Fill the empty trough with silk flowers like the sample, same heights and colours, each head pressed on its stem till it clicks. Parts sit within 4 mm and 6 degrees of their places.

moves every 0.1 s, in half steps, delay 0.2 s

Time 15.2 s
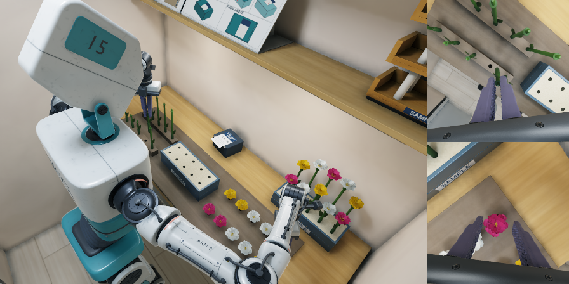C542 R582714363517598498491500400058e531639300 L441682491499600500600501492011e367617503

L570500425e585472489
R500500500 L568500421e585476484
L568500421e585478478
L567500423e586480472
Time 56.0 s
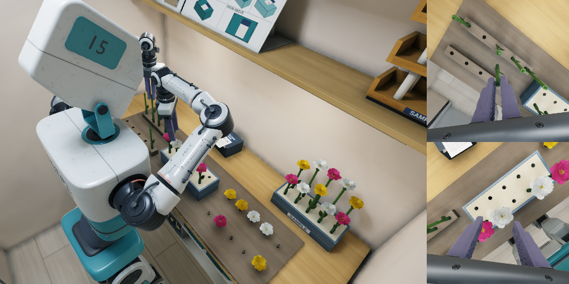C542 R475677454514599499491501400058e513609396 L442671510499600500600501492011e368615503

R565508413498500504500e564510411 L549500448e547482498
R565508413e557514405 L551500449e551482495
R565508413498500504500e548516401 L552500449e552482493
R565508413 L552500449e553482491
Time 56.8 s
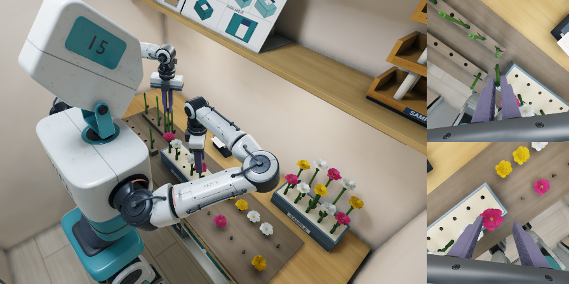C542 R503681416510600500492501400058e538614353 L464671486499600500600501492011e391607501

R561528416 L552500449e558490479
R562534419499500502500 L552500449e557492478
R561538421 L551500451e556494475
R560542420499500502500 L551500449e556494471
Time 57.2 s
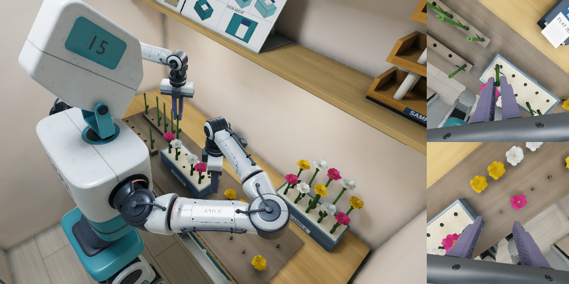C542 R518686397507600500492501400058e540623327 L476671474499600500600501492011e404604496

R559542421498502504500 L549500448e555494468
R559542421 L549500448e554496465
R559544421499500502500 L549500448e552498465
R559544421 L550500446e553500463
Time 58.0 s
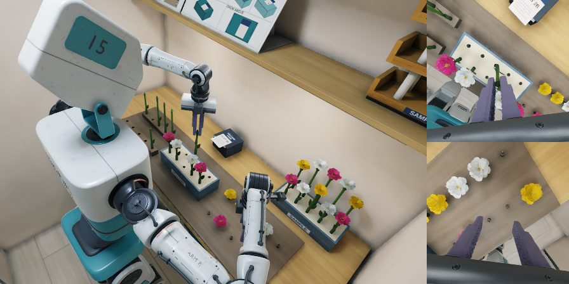C542 R544704362502600500491500400058e522642289 L498671451499600500600501492011e429602481

R545532442499500502500 L541510451
R529522461 L537512458
R516510481 L528510469
L516508479
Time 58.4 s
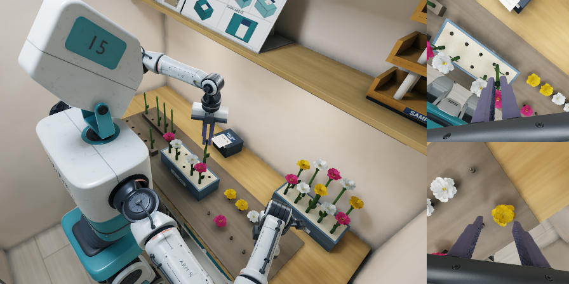C542 R556713346500600500492500400058e515645283 L508672439499600500600501492011e440604470

L507504490
R499500502
hold
hold
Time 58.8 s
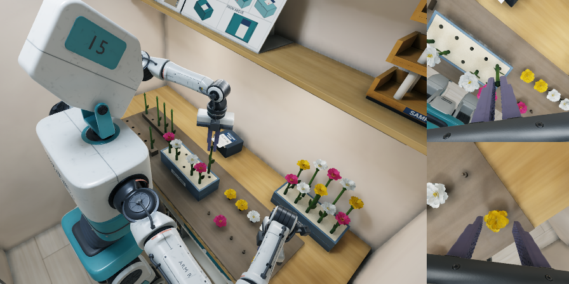C542 R558714343500600500491500400058e514645282 L512674434500600500600500492011e444606465

R499518502 L504502486
R498536504 L507504475
R498544504 L505506480
R499542502500500500492 L503508495
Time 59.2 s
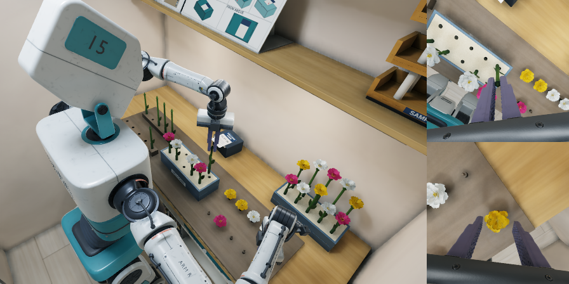C542 R558715344500600500491500400058e514645282 L512674434500600500600500492011e445606465

R500528500 L500514500
R500514500 L500520500
L500530500
L499536502
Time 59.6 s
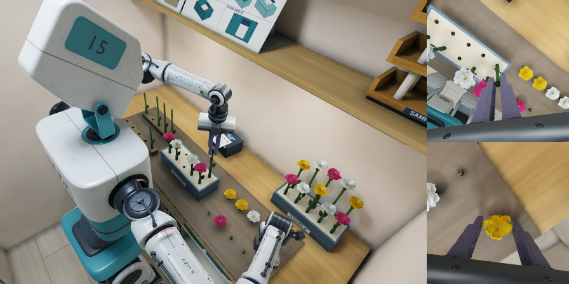C542 R557724344500600500492500400058e515645283 L513676430500600500600500492011e446607463

R500498500500500500492 L499534502e500506504
L500526500500500500513
R500500500500500500492 L501512498
L498504499
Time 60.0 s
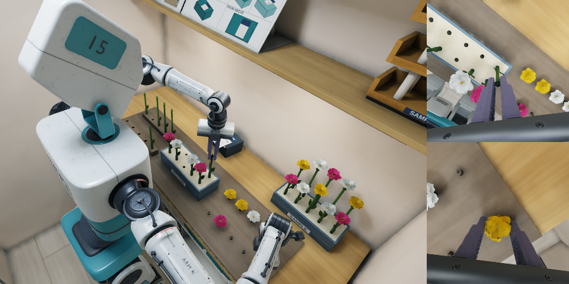C542 R557725344500600500492500400046e515645283 L513683430500600500600500492011e447610465

hold
R500500500500500500492
hold
hold
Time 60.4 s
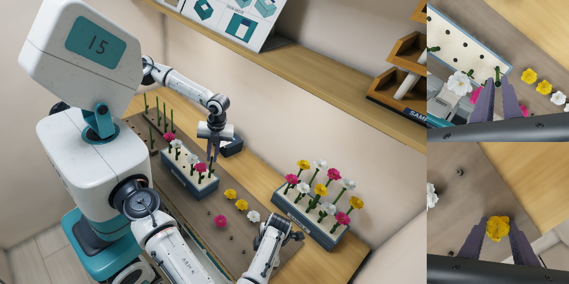C542 R557725344500600500492500400041e515645283 L513685430500600500600500492014e447610465

R500500500500500500492 L502498501
R502496501 L502494501
R500480500500500500492 L500480500
R498460504 L497462501
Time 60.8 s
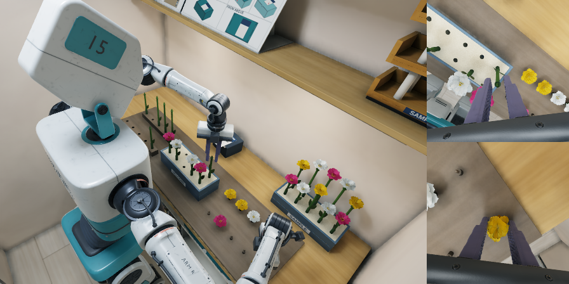C542 R557725344500600500492500400037e515645283 L513685430500600500600500492024e447610465

R491450520 L494448504
R481448540500500500492 L484448510
R472450564500500500492 L463472527
R465454581500500500492 L439498545
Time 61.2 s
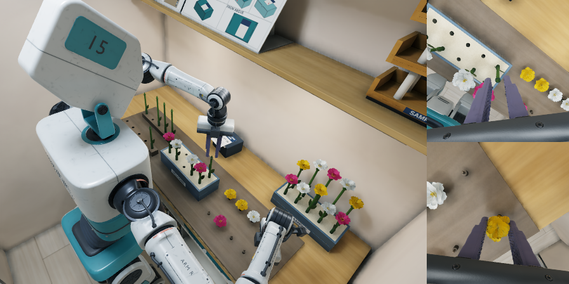C542 R557718346500600500491500400040e515645283 L512677431500600500600500491024e445607464

R459454587 L424510555
R460454585499500502492 L416514558e425486571
R460456585e548470562 L413514559e421488565
R460456585502500501500e544464567 L415512560e418496561
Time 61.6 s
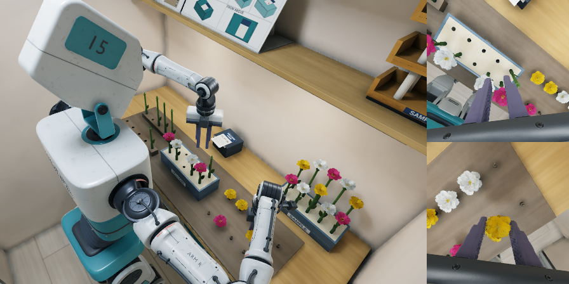C542 R549707362501600500492500400044e524642292 L501675439500600500600500492024e435603476

R462454586 L414514561e417502556
R459456587 L412514561e412506552
R459456587 L413514559e410512546
R462454586 L415514560e408516541
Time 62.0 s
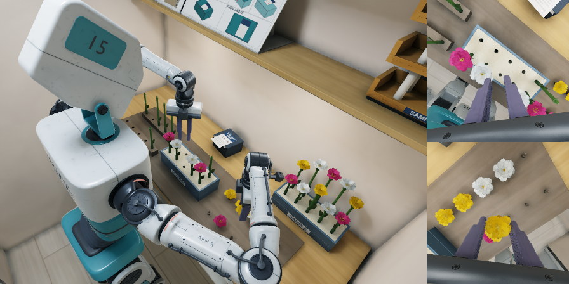C542 R541697381500600500491500400045e534635307 L481678453501600500600499492024e416602490

R462454586 L414514561e404522535
R459456587 L415514560e402526529
R460456585 L416516558e401530522
R462454586 L421516556e407534514
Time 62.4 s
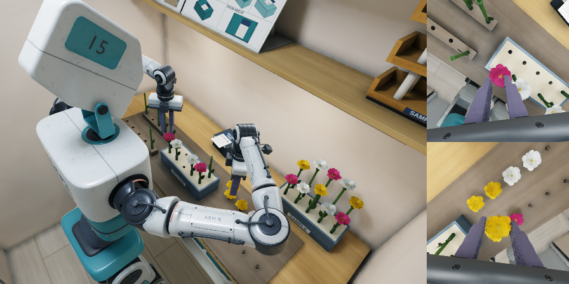C542 R532687401500600500491500400045e540626326 L462681466501600500600499492024e395605499

R463456584 L438514544e426530507
R465458581 L458510529
R471468562 L478506514
R481478542
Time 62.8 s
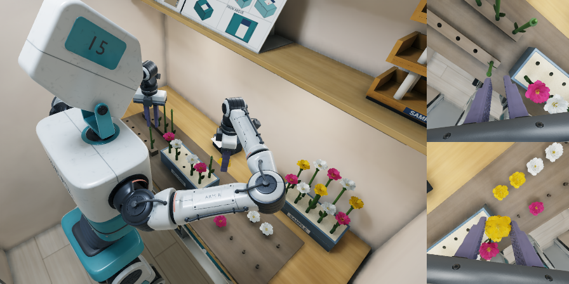C542 R523677420500600499491499400045e540618347 L445684478501600500600499492024e374613503

R493488521
hold
R500500500
hold
